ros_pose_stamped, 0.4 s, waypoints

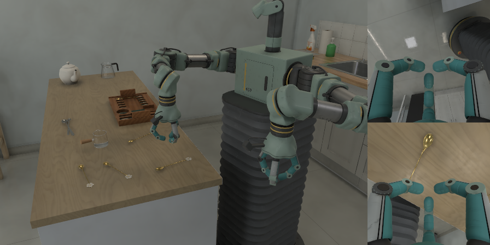R 544 -16 1059, -1 -3 -100, -4 -100 3, 21, tips 0 -19 132, 16 9 132, -16 9 133. L 450 409 1081, 0 0 -100, 0 -100 0, 17, tips 0 16 133, 14 -8 133, -14 -8 133. Base. Camera 1084 877 1598, -51 -75 -41, -82 57 -1
right_pose: {position: {x: 0.5436, y: -0.0162, z: 1.0592}, orientation: {x: 1.000, y: -0.021, z: -0.004, w: 0.013}}
right_gripper: {position: 0.0215}
right_thumb: {thumb_x: 0.0000, thumb_y: -0.0186, thumb_z: 0.1324}
right_index: {index_x: 0.0162, index_y: 0.0094, index_z: 0.1324}
right_middle: {middle_x: -0.0163, middle_y: 0.0095, middle_z: 0.1326}
left_pose: {position: {x: 0.4501, y: 0.4091, z: 1.0810}, orientation: {x: 1.000, y: 0.002, z: -0.001, w: 0.002}}
left_gripper: {position: 0.0167}
left_thumb: {thumb_x: 0.0000, thumb_y: 0.0165, thumb_z: 0.1326}
left_index: {index_x: 0.0140, index_y: -0.0079, index_z: 0.1327}
left_middle: {middle_x: -0.0143, middle_y: -0.0081, middle_z: 0.1329}
base: {forward: 0.0000, left: 0.0000, turn_left: 0.000}

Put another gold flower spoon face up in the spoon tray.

right_pose: {position: {x: 0.5497, y: 0.0132, z: 1.0050}, orientation: {x: 1.000, y: -0.017, z: -0.002, w: 0.004}}
right_gripper: {position: 0.0213}
right_thumb: {thumb_x: 0.0000, thumb_y: -0.0185, thumb_z: 0.1324}
right_index: {index_x: 0.0164, index_y: 0.0094, index_z: 0.1323}
right_middle: {middle_x: -0.0158, middle_y: 0.0098, middle_z: 0.1327}
left_pose: {position: {x: 0.4500, y: 0.4082, z: 1.0815}, orientation: {x: 1.000, y: 0.002, z: -0.001, w: 0.002}}
left_gripper: {position: 0.0170}
left_thumb: {thumb_x: 0.0000, thumb_y: 0.0160, thumb_z: 0.1328}
left_index: {index_x: 0.0140, index_y: -0.0078, index_z: 0.1331}
left_middle: {middle_x: -0.0142, middle_y: -0.0080, middle_z: 0.1330}
